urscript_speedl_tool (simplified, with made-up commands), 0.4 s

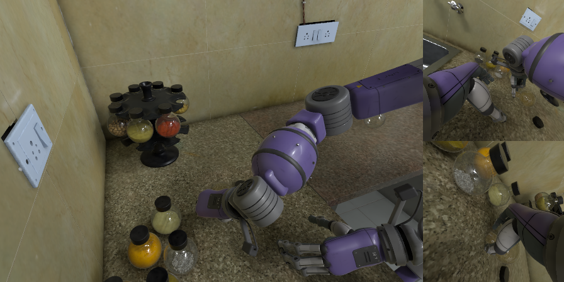R -6 511 403, 13 87 48, -96 0 27, 26, tips 15 18 124, 15 75 125, 6 43 75, -10 40 66. L 165 438 296, -52 50 69, 80 0 60, 86, tips 15 4 124, 21 -97 126, 4 -98 125, -12 -98 122. Camera 534, -2 56 83, 100 4 0

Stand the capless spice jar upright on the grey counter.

right: speedl(in_tool([-0.001, -0.005, 0.001, -0.01, 0.00, -0.01]), a=5)
right: rq_move(211)
right: set_thumb([0.000, 0.010, 0.000])
right: set_index([0.000, -0.010, 0.000])
right: set_middle([0.000, 0.000, 0.000])
right: set_ring([0.000, 0.000, 0.000])
left: speedl(in_tool([0.000, 0.000, 0.000, 0.00, 0.00, 0.00]), a=5)
left: rq_move(25)
left: set_thumb([0.000, 0.000, 0.000])
left: set_index([0.000, 0.000, 0.000])
left: set_middle([0.000, 0.000, 0.000])
left: set_ring([0.000, 0.000, 0.000])
